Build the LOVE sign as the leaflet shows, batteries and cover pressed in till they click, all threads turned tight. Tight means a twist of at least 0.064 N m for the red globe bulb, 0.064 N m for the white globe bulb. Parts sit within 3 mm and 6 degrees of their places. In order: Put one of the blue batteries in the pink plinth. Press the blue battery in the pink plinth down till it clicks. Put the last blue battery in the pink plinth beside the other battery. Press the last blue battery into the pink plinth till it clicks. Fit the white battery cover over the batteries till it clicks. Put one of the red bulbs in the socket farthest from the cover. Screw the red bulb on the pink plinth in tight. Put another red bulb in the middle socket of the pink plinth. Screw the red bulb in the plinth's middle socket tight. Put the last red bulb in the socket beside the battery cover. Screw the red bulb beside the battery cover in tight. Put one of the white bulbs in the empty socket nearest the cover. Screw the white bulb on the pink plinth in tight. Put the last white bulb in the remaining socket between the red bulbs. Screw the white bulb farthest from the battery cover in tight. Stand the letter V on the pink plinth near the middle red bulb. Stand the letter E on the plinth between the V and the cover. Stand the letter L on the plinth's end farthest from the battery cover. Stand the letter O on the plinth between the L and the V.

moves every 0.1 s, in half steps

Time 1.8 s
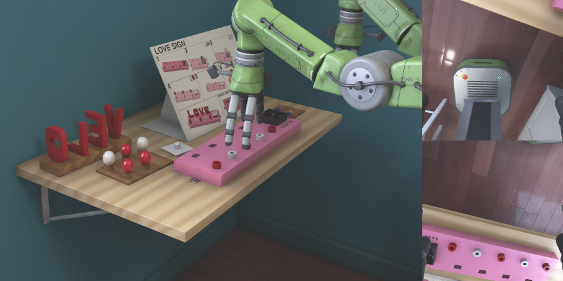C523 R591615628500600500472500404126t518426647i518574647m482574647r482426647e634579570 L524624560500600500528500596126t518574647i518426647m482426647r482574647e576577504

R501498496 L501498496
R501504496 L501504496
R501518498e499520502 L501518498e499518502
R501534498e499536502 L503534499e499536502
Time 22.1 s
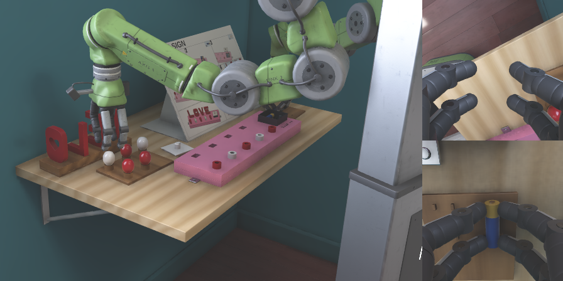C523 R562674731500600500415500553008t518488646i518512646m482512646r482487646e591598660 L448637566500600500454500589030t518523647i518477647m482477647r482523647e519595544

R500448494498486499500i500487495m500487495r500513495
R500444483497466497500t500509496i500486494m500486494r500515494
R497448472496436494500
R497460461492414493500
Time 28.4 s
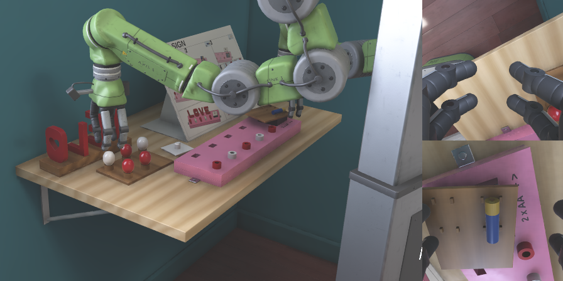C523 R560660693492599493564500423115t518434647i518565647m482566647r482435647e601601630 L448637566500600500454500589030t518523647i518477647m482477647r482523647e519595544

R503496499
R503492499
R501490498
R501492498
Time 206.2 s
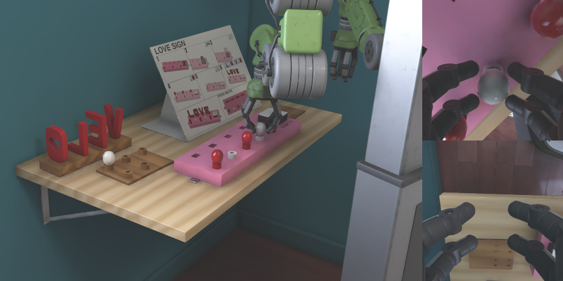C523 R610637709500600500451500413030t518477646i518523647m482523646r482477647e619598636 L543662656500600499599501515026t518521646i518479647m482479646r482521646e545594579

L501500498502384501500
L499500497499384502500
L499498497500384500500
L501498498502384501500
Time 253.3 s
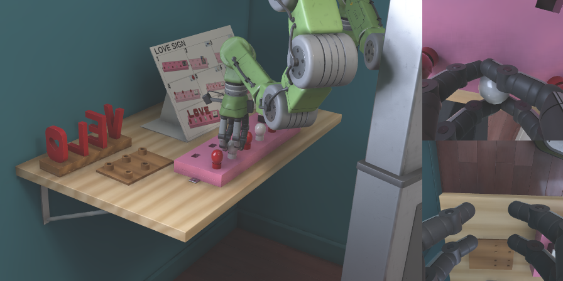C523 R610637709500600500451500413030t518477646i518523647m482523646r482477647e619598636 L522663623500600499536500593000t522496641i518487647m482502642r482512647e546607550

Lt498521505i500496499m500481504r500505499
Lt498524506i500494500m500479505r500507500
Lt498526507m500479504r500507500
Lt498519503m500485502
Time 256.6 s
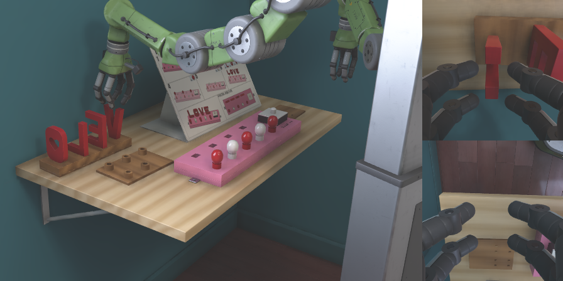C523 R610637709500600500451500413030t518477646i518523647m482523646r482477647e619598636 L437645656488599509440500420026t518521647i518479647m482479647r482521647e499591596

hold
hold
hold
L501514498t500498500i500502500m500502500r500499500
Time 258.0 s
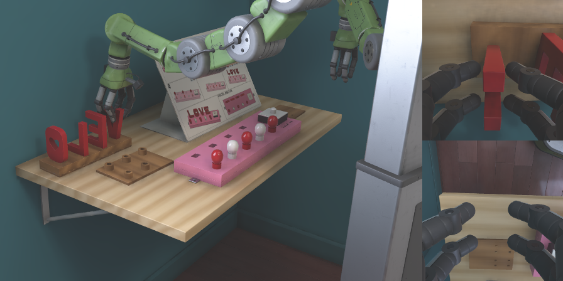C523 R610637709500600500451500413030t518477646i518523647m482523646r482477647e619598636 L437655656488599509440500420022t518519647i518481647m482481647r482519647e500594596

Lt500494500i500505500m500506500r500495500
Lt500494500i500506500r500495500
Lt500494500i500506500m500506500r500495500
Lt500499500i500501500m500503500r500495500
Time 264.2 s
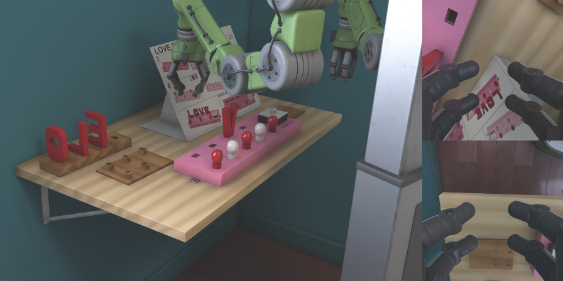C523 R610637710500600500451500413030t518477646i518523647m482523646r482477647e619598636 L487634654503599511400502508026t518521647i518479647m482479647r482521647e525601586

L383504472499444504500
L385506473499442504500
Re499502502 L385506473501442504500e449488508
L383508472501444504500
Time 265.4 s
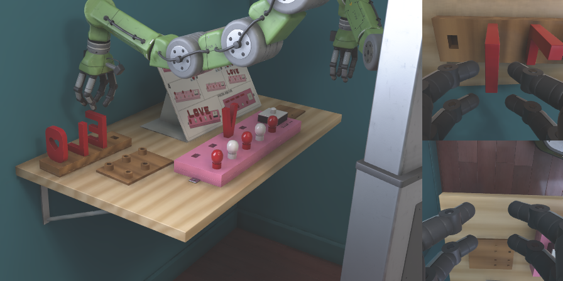C523 R610637709500600500451500413030t518477646i518523647m482523646r482477647e619598636 L427641641489599509439500420026t518521647i518479647m482479647r482521647e494592590

hold
hold
hold
hold
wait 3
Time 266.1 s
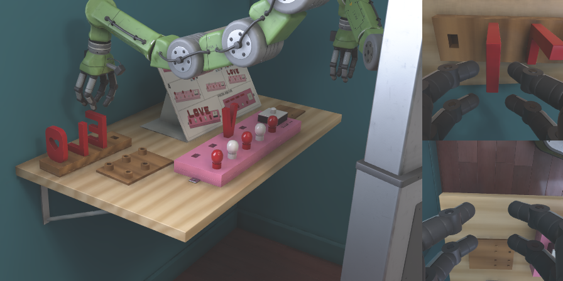C523 R610637709500600500451500413030t518477646i518523647m482523646r482477647e619598636 L427642642488599509440500420026t518521647i518479647m482479647r482521647e495592589

L503512499t500497499i500504499m500504499r500497499
L503526499t500493498i500510497m500511497r500491497
L503534499t500497499i500504499m500504499r500497499
L503536497t500501501i500498501m500498501r500501501
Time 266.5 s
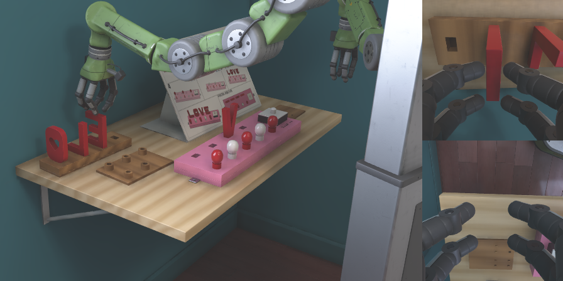C523 R610637709500600500451500413030t518477646i518523647m482523646r482477647e619598636 L427646642488599509440500420015t518516645i518486645m482486645r482516645e495593589

L503528497t500503501
L503520497i500496501m500496501
hold
hold
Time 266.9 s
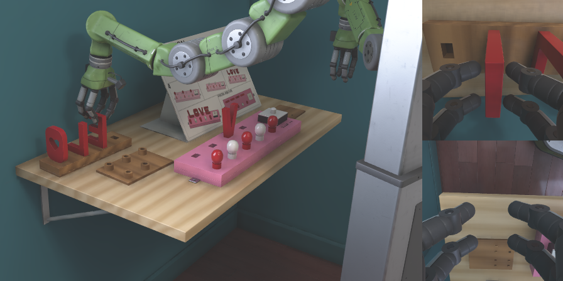C523 R610637709500600500451500413030t518477646i518523647m482523646r482477647e619598636 L427651642488599509440500420022t518519647i518481647m482481647r482519646e496595589

L501498498
hold
Lt500497500i500503500m500503500r500497500
Lt500495500i500505500m500505500r500495500
Li500505500m500505500
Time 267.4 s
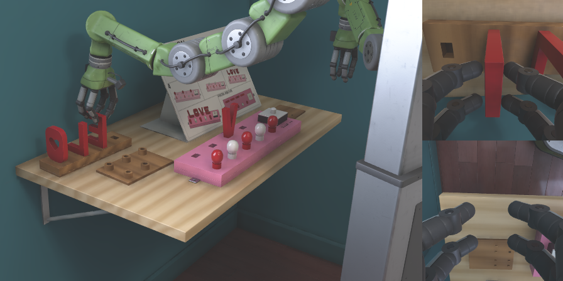C523 R610637709500600500451500413030t518477646i518523647m482523646r482477647e619598636 L427651642488599509440500420018t518517647i518483647m482482647r482517647e496595589

Lt500495500i500505500m500506500r500495500
Lt500495500i500505500m500506500r500495500
Lt500497499i500506498m500506498r500495498
Lt500490495i500517492m500516492r500484492
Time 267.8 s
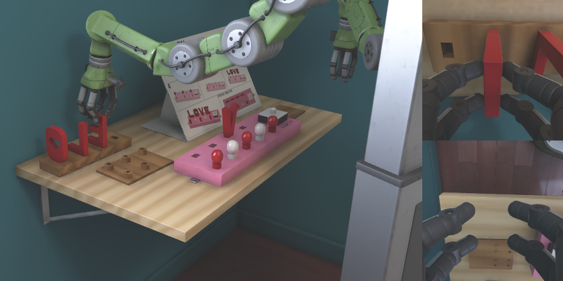C523 R610637709500600500451500413030t518477646i518523647m482523646r482477647e619598636 L427651642488599509440500420012t518514647i518486647m482486647r482514647e496595589

Lt500482491i500527486m500526486r500474486
L501496498t500480489i500528484m500528484r500471484
L501484498t500481490i500527485m500527485r500472485
L503470499
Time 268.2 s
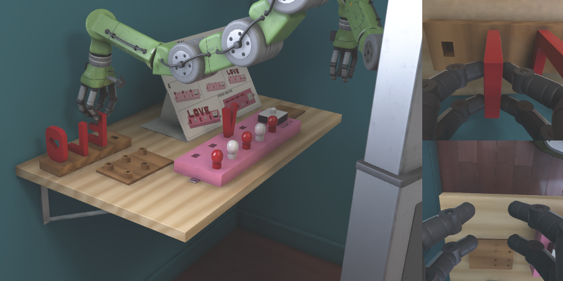C523 R610637709500600500451500413030t518477646i518523647m482523646r482477647e619598636 L427649642488599509440500420010t518513646i518487646m482487646r482513646e496595589

L503454499r500473486
L508442501500502500500
L534434512500514500500
L565436525498528499500
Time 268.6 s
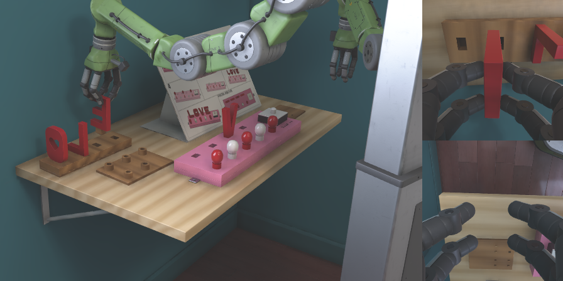C523 R610637709500600500451500413030t518477646i518523647m482523646r482477647e619598636 L432637644489599510434500425010t518513646i518487646m482487646r482513646e497593589

L589444535496538499500
L604456542494542498500
L610466544497544497500
L610470544497546497500
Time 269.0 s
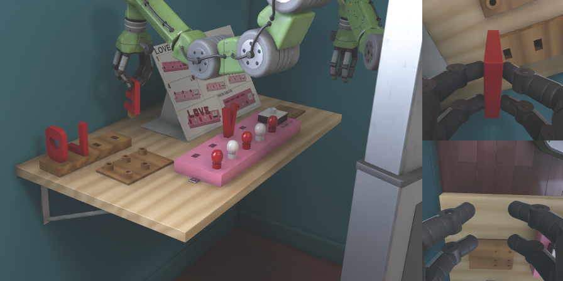C523 R610637709500600500451500413030t518477646i518523647m482523646r482477647e619598636 L454628653492599511414499449010t518513646i518487646m482487646r482513646e506593592

L610476542497546497500
L613476541499548497500
L612478539499548497500
L612478539499546497500
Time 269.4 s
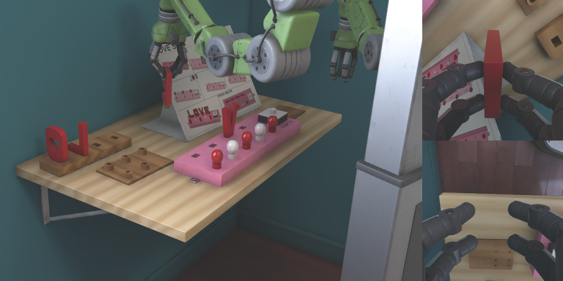C523 R610637709500600500451500413030t518477646i518523647m482523646r482477647e619598636 L478623662497599511402499481010t518513646i518487646m482487646r482513646e516592595

L614480537499546497500
L613480535501548496500
L613482533501548496500
L612484530503546499500
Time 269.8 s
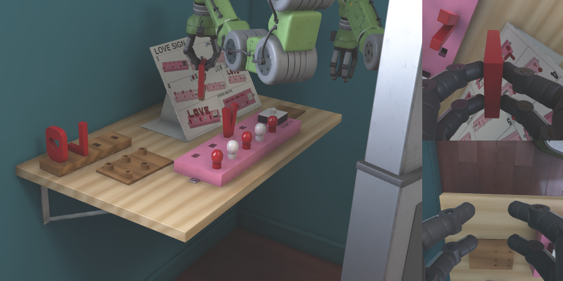C523 R610637709500600500451500413030t518477646i518523647m482523646r482477647e619598636 L503619669502599511401500516010t518513646i518487646m482487646r482513646e526590597

L614490531503546499500
L612502530503548497500
L603524527505544498500
L590550523504538499500
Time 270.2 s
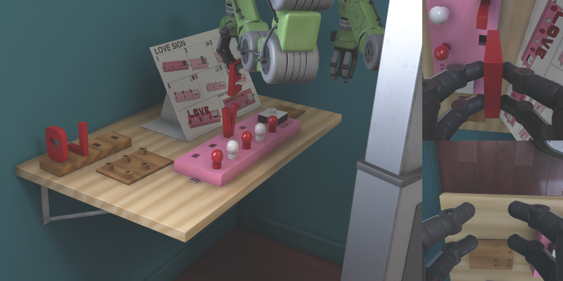C523 R610637710500600500451500413030t518477646i518523647m482523646r482477647e619598636 L526622676506599512412500548010t518513646i518487646m482487646r482513646e535591599

L555578513503522499500
L520592503503508499500
L503580497
L497554497
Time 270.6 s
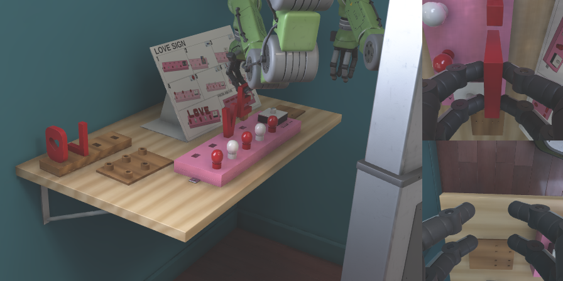C523 R610637710500600500451500413030t518477646i518523647m482523646r482477647e619598636 L532640677508599512416500555010t518513646i518487646m482487646r482513646e539601597

L497528497
hold
L501500496500500500500
hold
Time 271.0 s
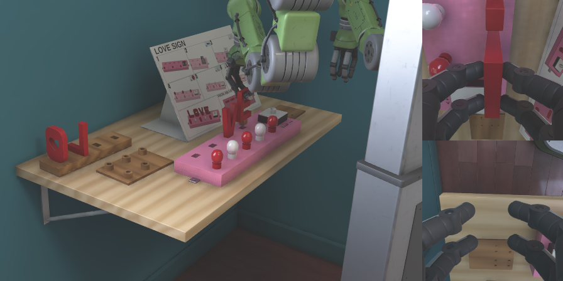C523 R610637709500600500451500413030t518477646i518523647m482523646r482477647e619598636 L532642677508599513416500554010t518513646i518487646m482487646r482513646e539603596

L499500497
L497508497501500498500
L498518495
L499520496
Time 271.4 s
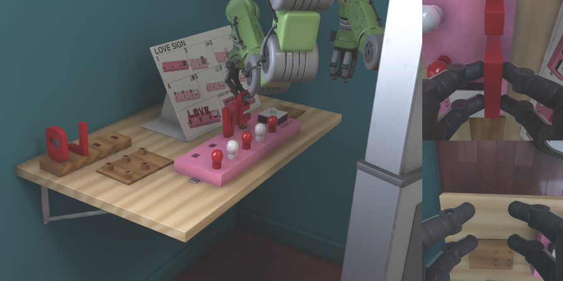C523 R610637710500600500451500413030t518477646i518523647m482523646r482477647e619598636 L531645677509599513416500555010t518513646i518487646m482487646r482513646e538603596

L499520496
L499520497
L501516498
L501508498
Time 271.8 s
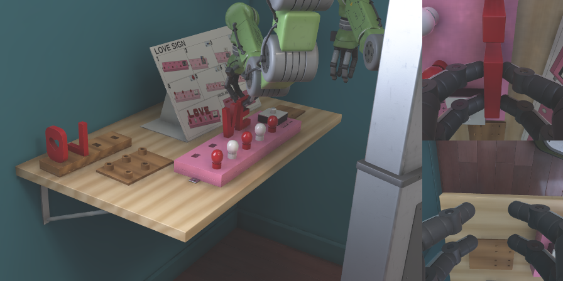C523 R610637710500600500451500413030t518477646i518523647m482523646r482477647e619598636 L531649677508599513416500555010t518513646i518487646m482487646r482513646e539605595

hold
L499500496
hold
Lt500486493i500521490m500521490r500479490
Lt500495498i500507497m500507497r500492497
Lt500501500i500499500m500499500r500501500
Lt500501500i500499500m500499500r500501500
Lt500502500i500499500m500499500r500502500
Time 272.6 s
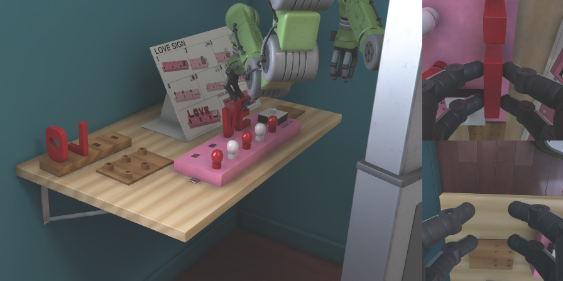C523 R610637710500600500451500413030t518477646i518523647m482523646r482477647e619598636 L531649677508599513416500554014t518515646i518485646m482485646r482515646e539605595

Lt500502500i500498500m500498500r500502500
Lt500503500i500497500m500497500r500503500
hold
Li500498500m500498500
Lt500501500i500498500m500498500r500501500
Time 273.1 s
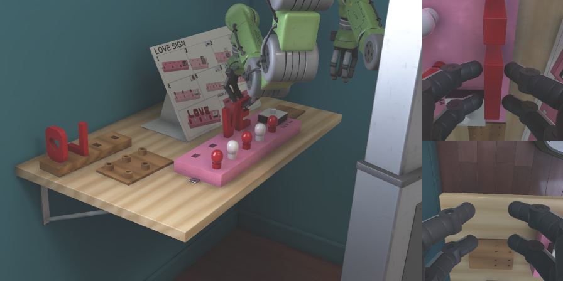C523 R610637709500600500451500413030t518477646i518523647m482523646r482477647e619598636 L531649677508599513416500554021t518518646i518482646m482482646r482518646e539605595

Lr500501500
Lt500501500
hold
hold
Lr500501500
hold
hold
L499498496
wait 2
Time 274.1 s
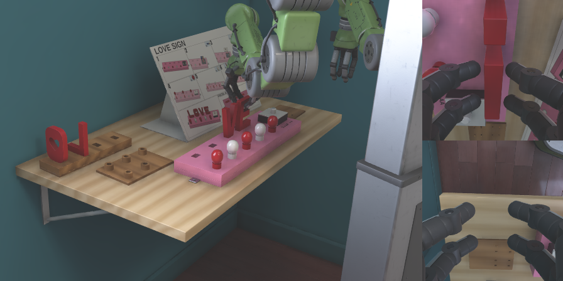C523 R610637710500600500451500413030t518477646i518523647m482523646r482477647e619598636 L531649677508599513416500554022t518519646i518481646m482481646r482520646e539605595

hold
L499478497t500503500i500497500m500497500r500503500
L493456495
L466446482500502500500
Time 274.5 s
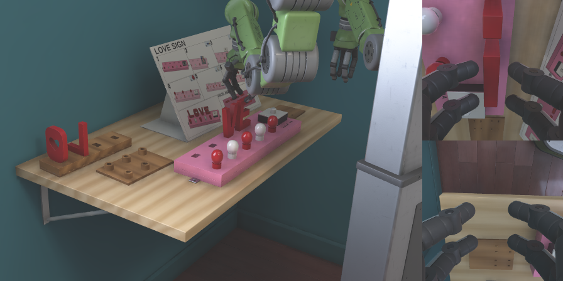C523 R610637710500600500451500413030t518477646i518523647m482523646r482477647e619598636 L530643677508599513416500555027t518522646i518478646m482478647r482522646e538604595

L436448465
L410460454
L395476449500502500500
L388488444
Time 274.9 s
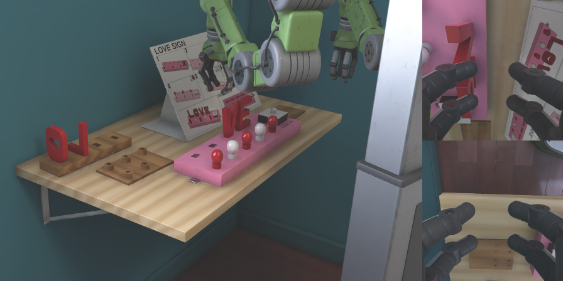C523 R610637709500600500451500413030t518477646i518523647m482523646r482477647e619598636 L510636667509599513417500556028t518522646i518478646m482478647r482523646e531601592

L390494445497502501500
L391496447
L390500445499502502500
L390502445
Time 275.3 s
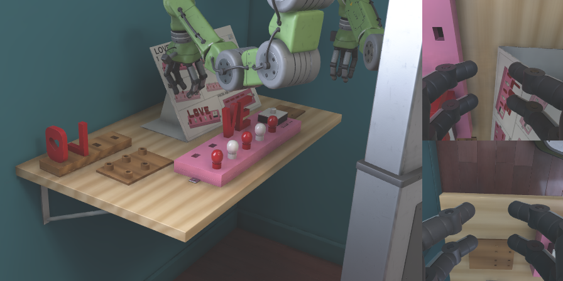C523 R610637710500600500451500413030t518477646i518523647m482523646r482477647e619598636 L486636656509599513418500557028t518522646i518478646m482478647r482523646e522599588

L390504445499502502500
L390506445
L390506445500502500500
L391506447
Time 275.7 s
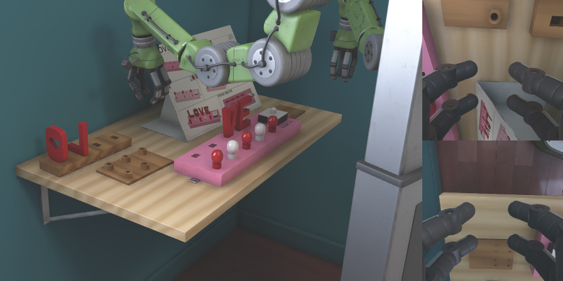C523 R610637709500600500451500413030t518477646i518523647m482523646r482477647e619598636 L461637645510599512419501558028t518522646i518478646m482478647r482523646e511596586

L391506447499502502500
L392506446
L392508446501502503500
L397510449
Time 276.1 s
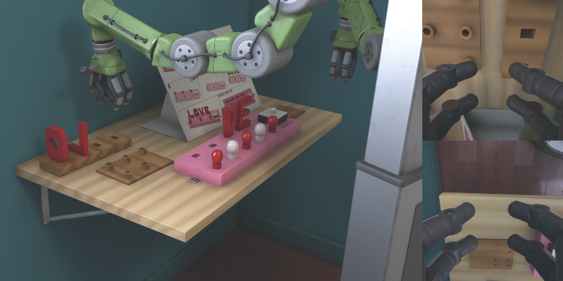C523 R610637709500600500451500413030t518477646i518523647m482523646r482477647e619598636 L437639634510599512420501560028t518522646i518478646m482478647r482523646e497590584

L408510453
L428510464
L452512475499502504500
L477508488
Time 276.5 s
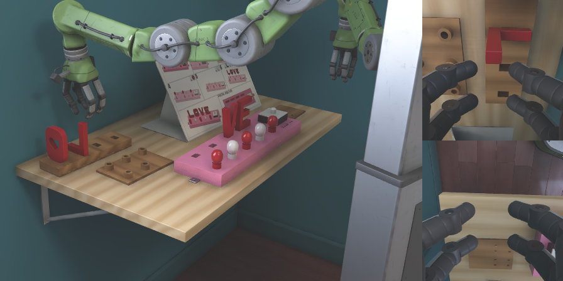C523 R610637709500600500451500413030t518477646i518523647m482523646r482477647e619598636 L423642627510599512420501560028t518522646i518478646m482478647r482523646e486583583

hold
hold
hold
hold
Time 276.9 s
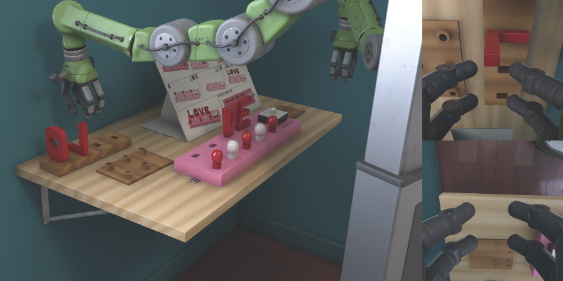C523 R610637709500600500451500413030t518477646i518523647m482523646r482477647e619598636 L423642627509599512420500560028t518522646i518478646m482478647r482523646e485583583

hold
L502498501
hold
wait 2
L506512500t500499500i500503499m500503499r500497499
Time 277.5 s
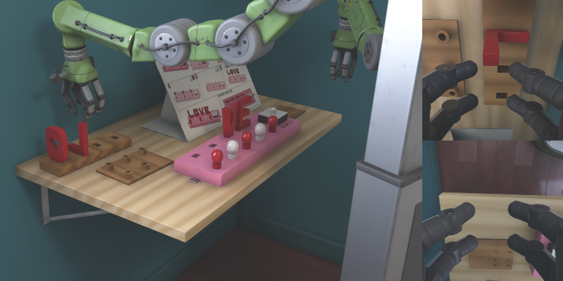C523 R610637709500600500451500413030t518477646i518523647m482523646r482477647e619598636 L423642628509599512420500560028t518522646i518478646m482478647r482523646e485583583

L508526501501498498500t500492498i500512496m500513496r500488496
L506536500t500498499i500504499m500504499r500496499
L501536498502500501500t500491497i500513496m500513496r500487496
L501530498t500504501i500494502m500494502r500506502
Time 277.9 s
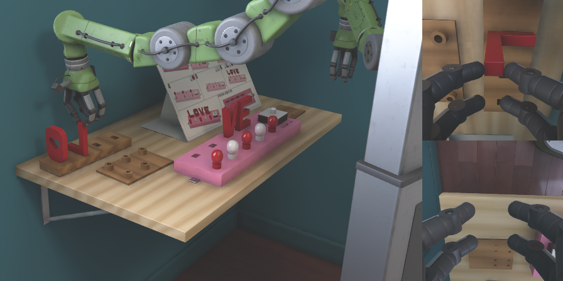C523 R610637709500600500451500413030t518477646i518523647m482523646r482477647e619598636 L424649628510599512420500560016t518517645i518485644m482486644r482515644e485585583

L503518499t500504502i500493503
L503508499t500505502i500491503m500491503
Li500496501
Li500499500r500501501
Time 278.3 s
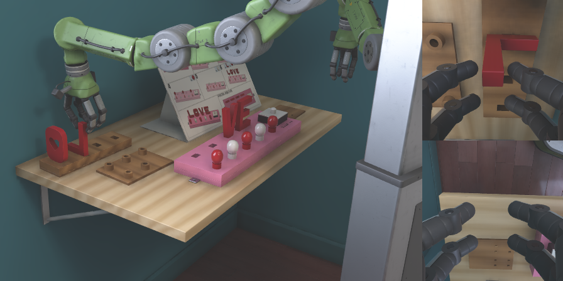C523 R610637709500600500451500413030t518477646i518523647m482523646r482477647e619598636 L424652628509599512420500560027t518521647i518478647m482480647r482521646e486586583

Li500501500
Li500501500
hold
L503498497
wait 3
Lt500495500i500506500m500505500r500495500
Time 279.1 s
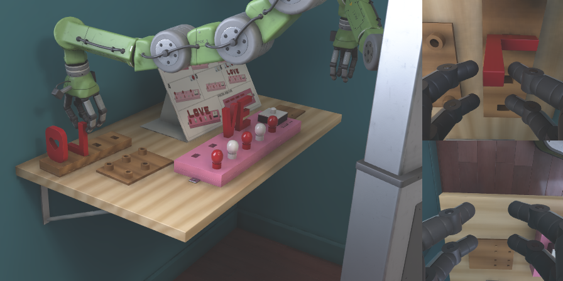C523 R610637709500600500451500413030t518477646i518523647m482523646r482477647e619598636 L424652628509599512420500560027t518521647i518479647m482480647r482521647e486586583

hold
Lt500495500i500506500m500505500r500495500
Lt500495500i500506500m500505500r500495500
Lt500495500i500506500m500505500r500495500
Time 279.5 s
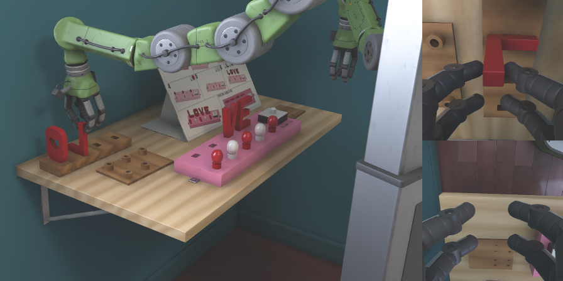C523 R610637709500600500451500413030t518477646i518523647m482523646r482477647e619598636 L424652628509599512420500560016t518516647i518484647m482485647r482516647e486586583

Lt501500500i500501500m500505500r500495500
Lt500501499i500501499m500505500r500494500
Lm500505500r500494500
Lm500505500r500494500
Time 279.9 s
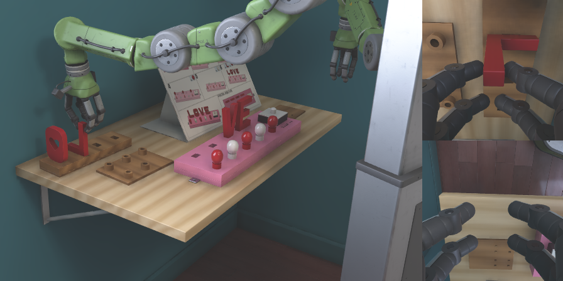C523 R610637709500600500451500413030t518477646i518523647m482523646r482477647e619598636 L424652628509599512420500560016t518517647i518485647m482491647r482509647e486586583

Lm500505500r500495500
Lt500492497i500512495m500510495r500490495
Lt500485494i500523490m500519489r500480489
Lt500479490i500530484m500527482r500473482
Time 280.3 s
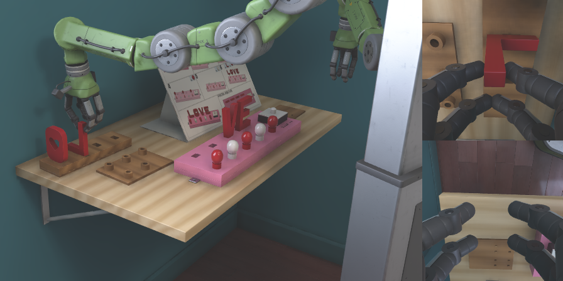C523 R610637709500600500451500413030t518477646i518523647m482523646r482477647e619598636 L424652628509599512420500560013t518516646i518487646m482494646r482505646e486586583

Lt500480491m500525484
L503490499i500528485m500525484
L503478499t500480491
L503466497r500475484
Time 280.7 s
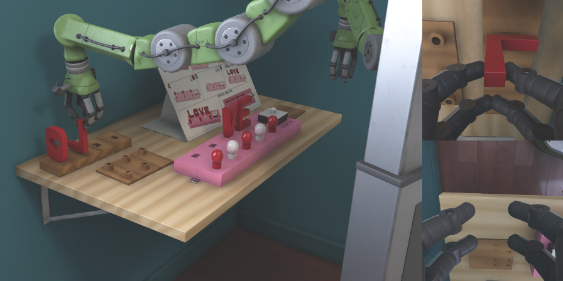C523 R610637709500600500451500413030t518477646i518523647m482523646r482477647e619598636 L424649628509599512420500560012t518515646i518487646m482495645r482505646e486586583

L503454497
L525452496499514502500
L562460492497536503500
L593474488497552503500
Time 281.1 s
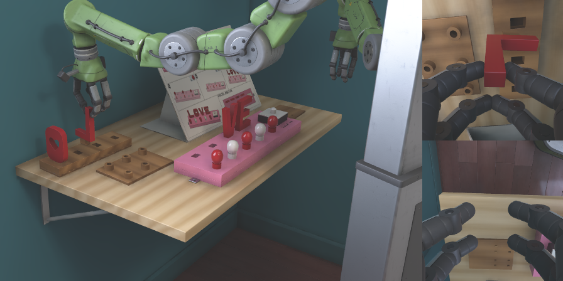C523 R610637709500600500451500413030t518477646i518523647m482523646r482477647e619598636 L432641626509599510431499573012t518515646i518487646m482495645r482505646e491587582

L611484485497562503500
L617494486497566501500
L617498486498568499500
L615500485496568499500
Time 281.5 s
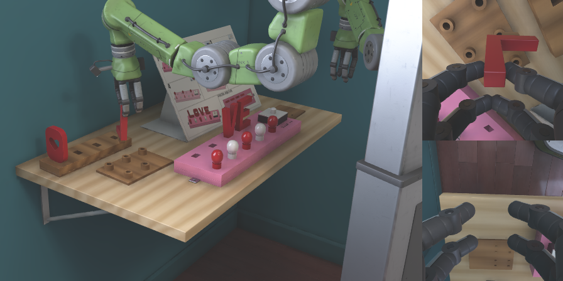C523 R610637709500600500451500413030t518477646i518523647m482523646r482477647e619598636 L453639624509599505467498594012t518515646i518487646m482495645r482505646e509593576

L613504484497568497500
L613506484497568497500
L615506485498568495500
L611506485498564495500
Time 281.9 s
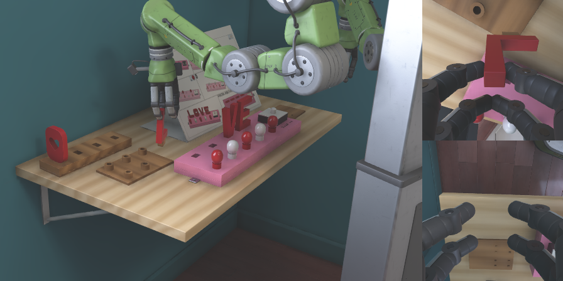C523 R610637709500600500451500413030t518477646i518523647m482523646r482477647e619598636 L478640620511599498516500599012t518515646i518487646m482495645r482505646e526593569

L603508485498560493500
L585512487498550493500
Re499498502 L562516492498536495500e527514482
L538514494499522496500e514516490
